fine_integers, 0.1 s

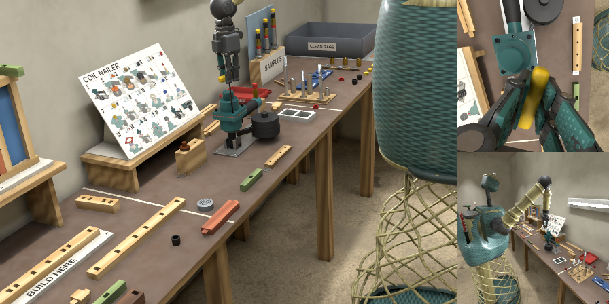R 690 -151 291, 0 1 -100, -84 54 0, 17. Base. Camera 13 1521 845, 35 -84 -42, -93 -35 -9
69023,-15067,29066,-15056,27476,108,1659,0,0,0

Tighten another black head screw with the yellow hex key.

68945,-15161,29739,-17985,25760,77,0,-2,1,-2
